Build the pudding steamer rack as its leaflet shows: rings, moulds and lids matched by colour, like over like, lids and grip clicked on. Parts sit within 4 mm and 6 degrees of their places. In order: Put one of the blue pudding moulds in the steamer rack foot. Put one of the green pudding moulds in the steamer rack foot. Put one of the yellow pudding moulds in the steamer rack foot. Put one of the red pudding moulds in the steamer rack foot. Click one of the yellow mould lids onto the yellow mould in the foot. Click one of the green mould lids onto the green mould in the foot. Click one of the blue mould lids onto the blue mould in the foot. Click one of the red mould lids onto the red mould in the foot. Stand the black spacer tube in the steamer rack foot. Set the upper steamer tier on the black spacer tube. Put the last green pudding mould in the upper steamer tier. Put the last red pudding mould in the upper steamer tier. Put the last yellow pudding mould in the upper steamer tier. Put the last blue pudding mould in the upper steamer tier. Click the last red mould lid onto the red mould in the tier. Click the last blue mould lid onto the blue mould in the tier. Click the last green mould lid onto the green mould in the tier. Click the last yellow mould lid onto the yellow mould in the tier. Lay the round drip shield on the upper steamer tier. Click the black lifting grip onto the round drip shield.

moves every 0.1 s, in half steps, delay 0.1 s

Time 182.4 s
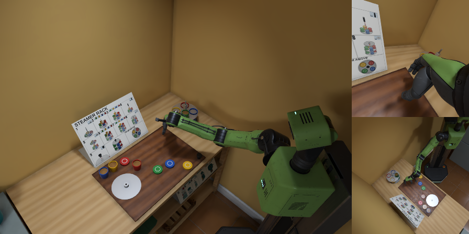C543 R490777521477597502505499600061t515508625i524585625m507585625r490540566e571749481

R465510431499464496500
R467510430501462494500
R468512429501462494500m500501500
R470512428502464496500
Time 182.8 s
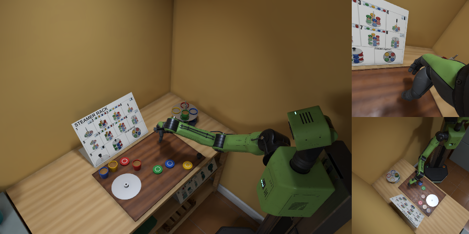C543 R483780507481598496479500598061t515508625i524585625m507585625r490540566e569754475

R473512426500464497500
R474512423502464496500
R475512422502462496500
R477512420502462496500
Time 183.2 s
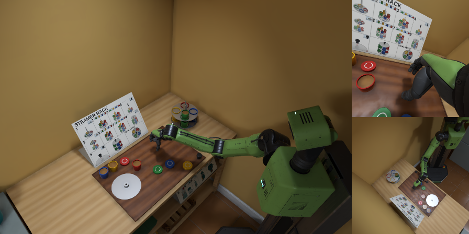C543 R478782492486599493453500588062t515508625i524585625m507586625r490540566e568758468

R481512420502464496500
R484512420502464496500
R486512419504464495500t500499500i500501500
R487512418505462496500
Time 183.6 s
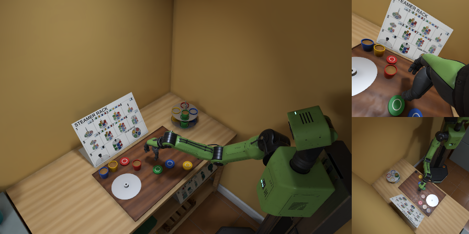C543 R474785475491599492431500573062t515508625i524585625m507586625r490540566e566762459

R489512417503464498500
R493514416503464498500
R496512416505464496500
R501512416505462496500
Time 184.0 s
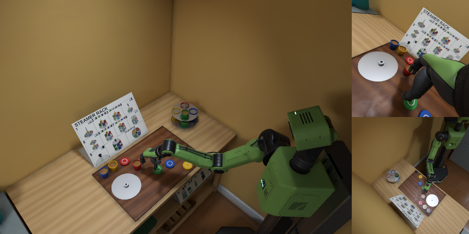C543 R473787458496600493414500552063t515508625i524586625m507586625r490540566e565765450

R502512414506462498500
R505514415504464499500
R506514416504464499500
R508512420504464499500
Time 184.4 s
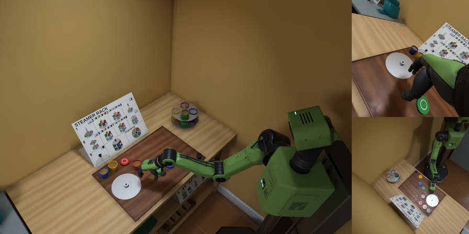C543 R473790441499600496404500526063t515508625i524586625m507586625r490540566e566768439

R510510426504466499500
R511510440503474498500
R508508457502482499500
R504504478
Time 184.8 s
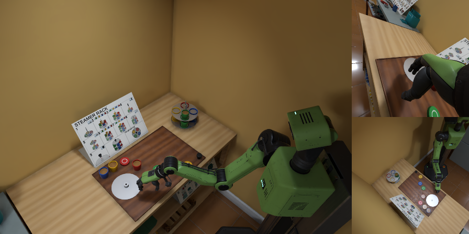C543 R476792426500600500400500503063t515508625i524586625m507586625r490540566e568770429

R501500492
hold
R499500498500500500500
hold
R500500500 B508500494
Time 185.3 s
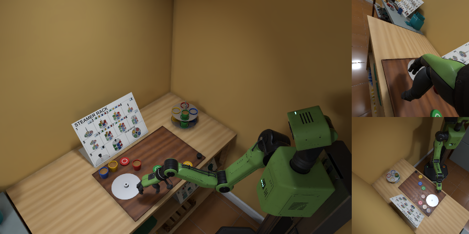C543 R476793424500600500400500499063t515508625i524586625m507586625r490540566e569770427

B522500483
B538499470
R492506503 B549498460
B557498454
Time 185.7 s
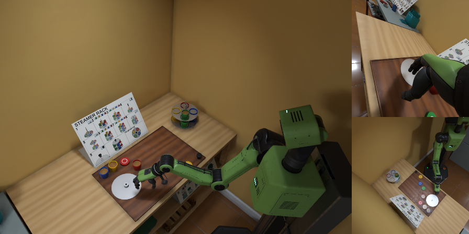C543 R468792433500600500400500505063t515508625i524586625m507586625r490540566e562770430

B559498453
B557498454
B550498459
B539499469
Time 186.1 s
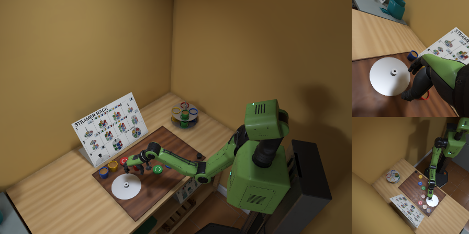C543 R452793455500600500402500519063t515508625i524586625m507586625r490540566e545770440

B524499481
R505496496 B510500490
B501500487
B499500476
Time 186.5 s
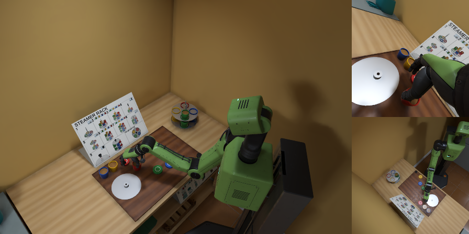C543 R447793465500600500403500525063t515508625i524586625m507586625r490540566e538770446

B499500469
B500500477
hold
hold
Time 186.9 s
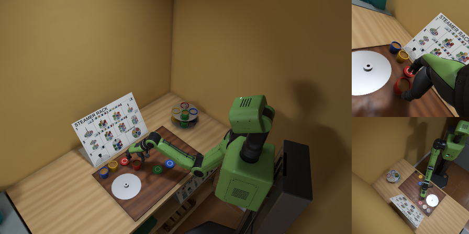C543 R453793474500600500405500531063t515508625i524586625m507586625r490540566e542770448

hold
hold
hold
hold
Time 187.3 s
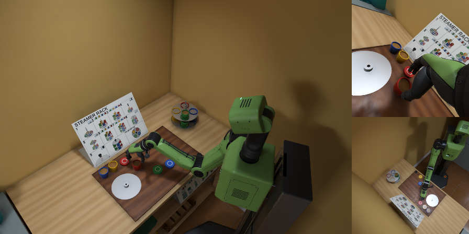C543 R453793473500600500405500531063t515508625i524586625m507586625r490540566e542770448

hold
R503500500
hold
hold
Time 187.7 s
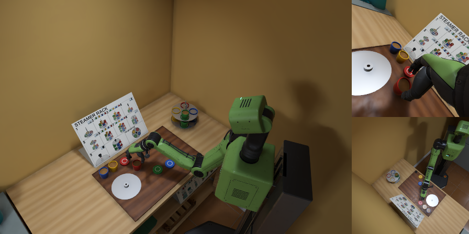C543 R453793474500600500405500531063t515508625i524586625m507586625r490540566e542770448

hold
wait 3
R500512500
R500526500
R500538500
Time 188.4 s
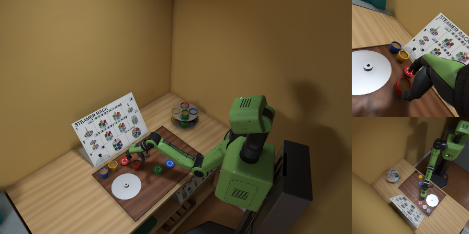C543 R453794474500600500405500531063t515508625i524586625m507586625r490540566e542770448

R500542500
R500536500
R500524500
hold
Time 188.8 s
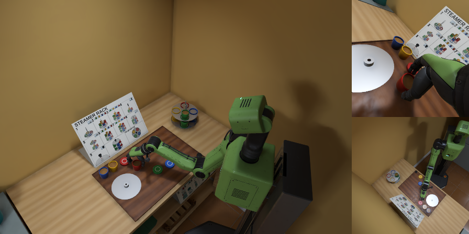C543 R453802474500600500405500531063t515508625i524586625m507586625r490540566e544772448

R500504500
hold
Rt500508500i500492500m500492500
Rt500511500i500488500m500488500
Rt500511500i500488500m500488500
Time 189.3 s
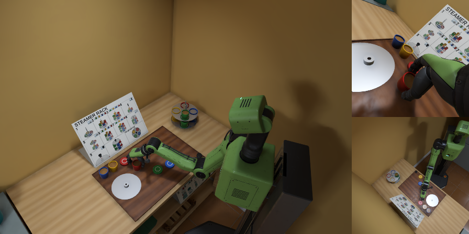C543 R453803474500600500405500531060t515509625i524584626m507584625r490540566e545772447

Rt500500499i500495500m500495500
Rt500504499i500499499m499498499
Rt501513498i499496499m499495498r500500498
Rt502523497i499492499m499492498r500500497
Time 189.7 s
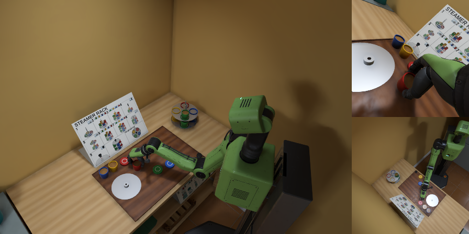C543 R453803474500600500405500531048t515513624i524576625m507576626r490540566e545772447

Rt501522496i499491498m500491497
Rt501523496i499488498m500488497r500500497
Rt501522496r500500497
hold
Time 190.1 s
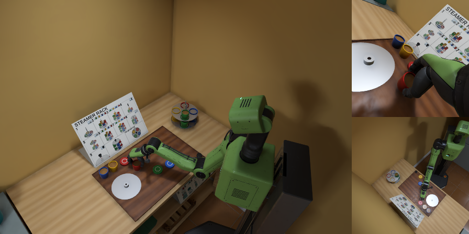C543 R453803474500600500405500531045t515516624i524576625m506576625r490541562e545772447

Rr500500497
hold
R500488500
R500472500r500501498
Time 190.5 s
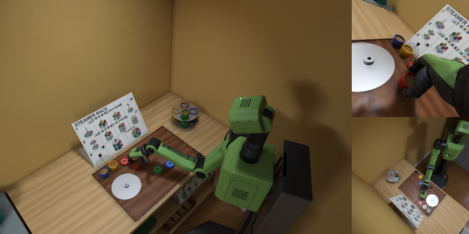C543 R453803474500600500405500531045t515516624i524575625m506576625r490541558e545772447

R501456514500506500500
R502452543500516500500
R504454574500526500500t500523495r500501499
R509464595500532500500
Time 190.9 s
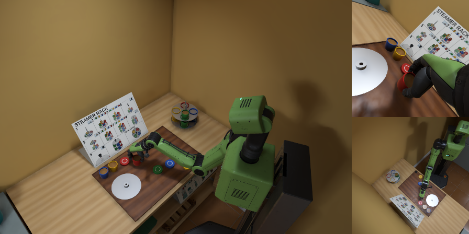C543 R453795479500600500407500538045t515516624i524575625m506576625r490542557e543770451

R515468605500536500500
R519470608500538500500
R523470607500538500500
R528470606500538500500
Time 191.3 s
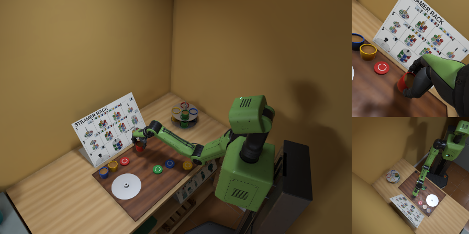C543 R456788501500600499420500561045t514516624i524575625m506576625r490542556e542766464

R534470604502538499500
R538470603502536499500
R540470599502538499500
R545472596500538500500
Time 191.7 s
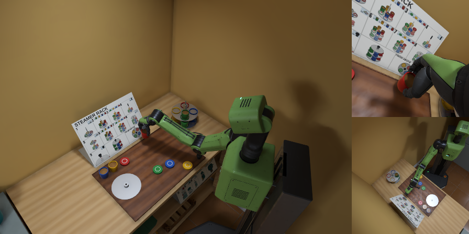C543 R462782522500600500440501580045t514516624i524575625m506576625r490542556e542760477

R549472595501538502500
R553472593502538499500
R556470590502538499500
R559472588502538499500t502522496r500501500
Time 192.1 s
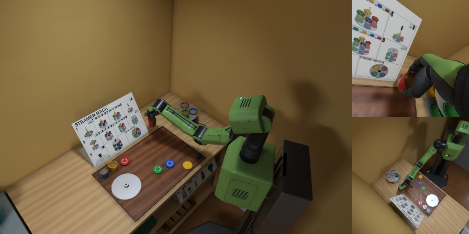C543 R472776542500600499464501593045t514516624i524575625m506576625r490542556e545753488

R563474587502538499500
R568472587502538499500
R571472584502536499500
R574472582502536499500
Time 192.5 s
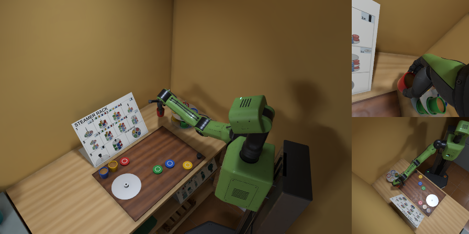C543 R487770563500600500494500600045t515516624i524575625m506576625r490543556e548743499

R576472578500536500500
R581472574500536500500
R584472572502534499500
R586472571502532499500
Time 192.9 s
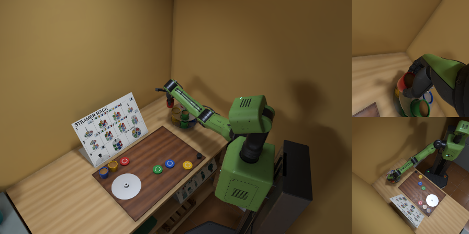C543 R501766578500600499517501599045t515516624i524575625m506576625r490543556e551736505

R588480567502530499500
R590492563502528499500
R578520550502522499500
R553558533502514499500
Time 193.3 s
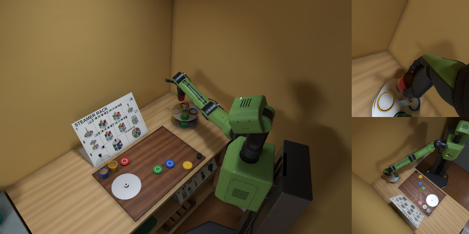C543 R519763592500600500537500593045t515516624i524575625m506576625r490543556e555728511

R529576516
R511566505
R503538500
R499516498
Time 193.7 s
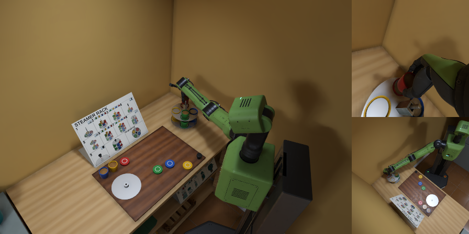C543 R525777595500600500541500591045t515516624i524575625m506576625r490543556e557729511

hold
R499500498500500500500
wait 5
R498506501500498500500
R498514501500496500500
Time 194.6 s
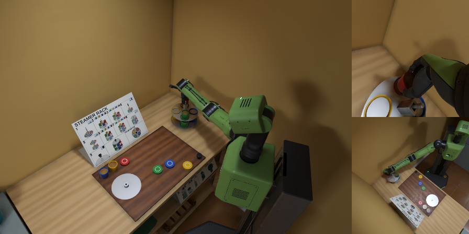C543 R524778595500600500541500591045t515516624i524575625m506576625r490543556e557730511

R498520501500496500500
R500520500t501517498i498491499m501491498
R500512500500498500500t500506500i499497500m500497500
Rt500499500i500501500m500501500
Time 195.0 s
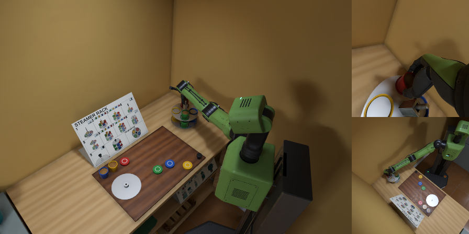C543 R524782596500600500539500592045t515515624i524575625m506576625r490543556e556730510

Rt500498500i500502500m499502500
Rt500498500i500503500m500503500
Rt500497500i500504500m500504500
Rt500495500i500507500m500507500r500498504
Rr500499505
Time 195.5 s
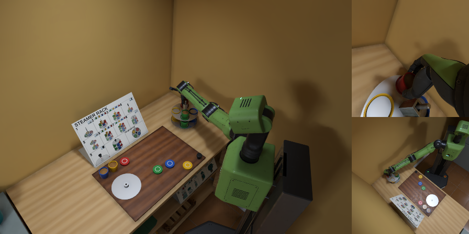C543 R524782596500600500538500592052t514512625i524579625m506580626r490543556e556730510

Rt501498500r500499505
Rr500499505
Rr500499504
Rr500499504
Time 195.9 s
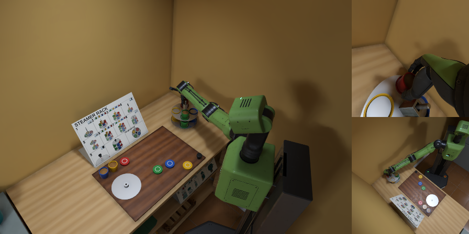C543 R524782596500600500538500592061t515508625i524584625m506585626r490541562e556730510

hold
hold
hold
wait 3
R500482500500502500500
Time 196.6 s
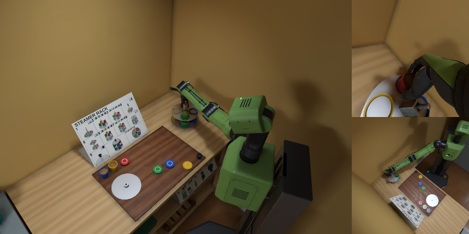C543 R524782596500600500538500592061t515508625i524584625m506585626r490540566e556730510

R498462497500506500500
R489442481500508500500
R477438458500510500500
R459456433
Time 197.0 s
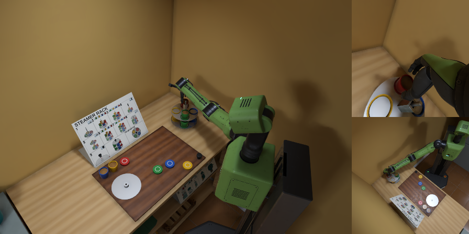C543 R523773593500600500542500591061t515508625i524584625m506585626r490540566e557730511

R445484414500500500500
R432504413499486498500
R426510422497474500500
R428512438497466500500
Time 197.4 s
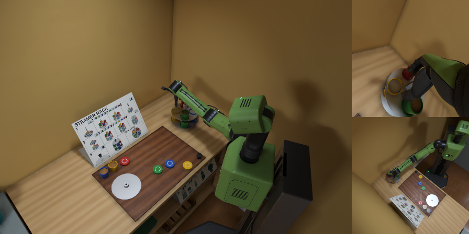C543 R511770577500600501538499593061t515508625i524584625m506585626r490540566e558737507

R429512450500462500500
R431512459500462500500
R430512465498462501500
R429512463498462501500
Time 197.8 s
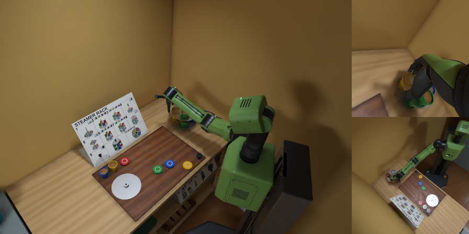C543 R497772566500600500512500599061t515508625i524584625m506585626r490540566e555743502

R428514458500462500500
R427514454500462500500
R426512452500462500500
R424514449500464500500
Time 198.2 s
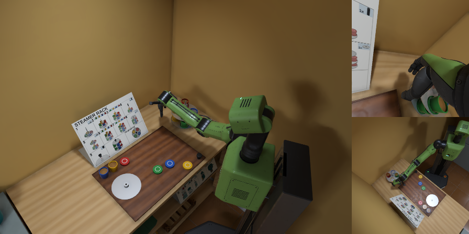C543 R482775558500600500484500599061t515508625i524584625m506585626r490540566e549746497

R423516445500464500500i500501500
R423516438500462500500
R422516433501462502500
R421516429501464502500
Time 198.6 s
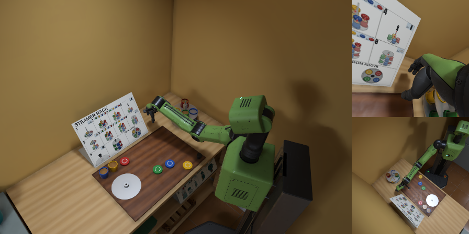C543 R467778545501600500458500591062t515508625i524585625m506585626r490540566e541749490

R423518425500464500500
R424518419500464500500
R424518416500464500500t500499500
R428516411500464500500
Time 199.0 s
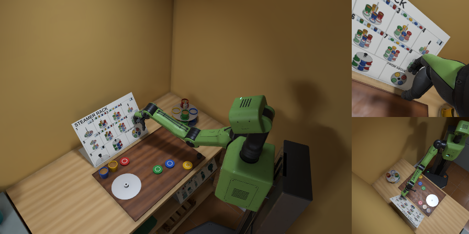C543 R451782529500600500435500576062t515508625i524585625m506585626r490540566e533750481

R431516409500466500500
R435518407498466501500
R438518404500468500500i500501500m501501500
R441518402500468500500
